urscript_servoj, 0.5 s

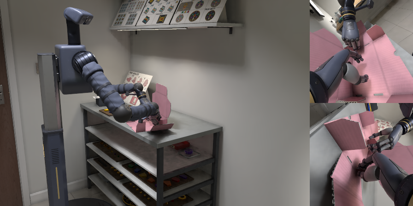R joints 26 40 -49 95 66 -36 -73, 533 -122 871, 56 6 -83, -1 100 6, 0, tips 14 41 124, 24 53 125, 6 53 124, -10 43 56, -22 42 51. L joints 36 23 -50 90 60 -65 -37, 500 17 900, 6 -1 -100, -19 98 -2, 51, tips 16 -17 124, 23 -82 125, 6 -84 125, -10 -40 65, -21 -39 59. Torso joints 809. Base. Camera -213 -1735 1457, 39 89 -23, 91 -41 0
servoj([0.4456, 0.6933, -0.8628, 1.6611, 1.1519, -0.6330, -1.2702]) # right
rq_move(255) # right
set_thumb([0.014, 0.041, 0.124]) # right
set_index([0.024, 0.053, 0.125]) # right
set_middle([0.006, 0.053, 0.124]) # right
set_ring([-0.010, 0.043, 0.056]) # right
set_little([-0.022, 0.042, 0.051]) # right
servoj([0.6232, 0.3949, -0.8794, 1.5780, 1.0498, -1.1287, -0.6434]) # left
rq_move(119) # left
set_thumb([0.016, -0.017, 0.124]) # left
set_index([0.023, -0.082, 0.125]) # left
set_middle([0.006, -0.084, 0.125]) # left
set_ring([-0.010, -0.040, 0.065]) # left
set_little([-0.021, -0.039, 0.059]) # left
set_torso([0.809])
set_base([0.000, 0.000, 0.0000])

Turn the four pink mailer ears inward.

servoj([0.4498, 0.6804, -0.8715, 1.6269, 1.1635, -0.6321, -1.2906]) # right
set_thumb([0.017, 0.062, 0.115]) # right
set_index([0.021, 0.044, 0.121]) # right
set_middle([0.005, 0.045, 0.120]) # right
servoj([0.4814, 0.6306, -0.8232, 1.9648, 0.9126, -0.9942, -0.6429]) # left
rq_move(144) # left
set_thumb([0.015, -0.019, 0.124]) # left
set_index([0.023, -0.075, 0.125]) # left
set_middle([0.006, -0.076, 0.125]) # left
set_ring([-0.010, -0.040, 0.066]) # left
set_little([-0.020, -0.039, 0.059]) # left
set_base([0.000, 0.000, 0.0001])
